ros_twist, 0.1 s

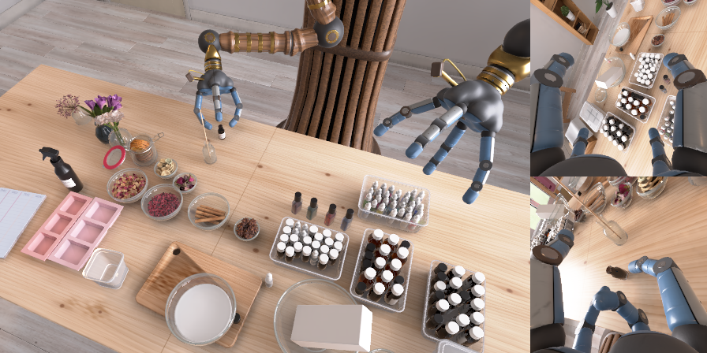R 473 -290 44, 71 41 -57, -50 -29 -82, 65, tips 0 -110 179, 37 0 179, 0 -26 113, -37 0 179. L 692 306 348, 65 -39 -65, -50 -86 1, 195, tips 0 110 179, 110 0 179, 0 -110 179, -110 0 179. Camera 1246 182 921, -56 -22 -80, -36 93 -1

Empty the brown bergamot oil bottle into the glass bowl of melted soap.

right_twist: {linear: {x: 0.036, y: 0.024, z: -0.036}, angular: {x: 0.00, y: 0.00, z: 0.00}}
right_gripper: {position: 0.064}
right_thumb: {thumb_x: 0.000, thumb_y: 0.000, thumb_z: 0.000}
right_index: {index_x: 0.000, index_y: 0.000, index_z: 0.000}
right_middle: {middle_x: 0.000, middle_y: 0.000, middle_z: 0.000}
right_ring: {ring_x: 0.000, ring_y: 0.000, ring_z: 0.000}
left_twist: {linear: {x: 0.000, y: 0.000, z: 0.000}, angular: {x: 0.00, y: 0.00, z: 0.00}}
left_gripper: {position: 0.195}
left_thumb: {thumb_x: 0.000, thumb_y: 0.000, thumb_z: 0.000}
left_index: {index_x: 0.000, index_y: 0.000, index_z: 0.000}
left_middle: {middle_x: 0.000, middle_y: 0.000, middle_z: 0.000}
left_ring: {ring_x: 0.000, ring_y: 0.000, ring_z: 0.000}
